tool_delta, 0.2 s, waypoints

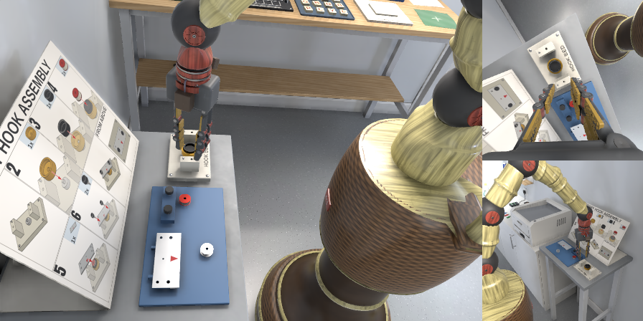R -37 562 582, 0 100 0, 94 0 -34, 37. Camera 658, 10 71 69, 99 -13 0

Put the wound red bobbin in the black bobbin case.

R440526506499499558500
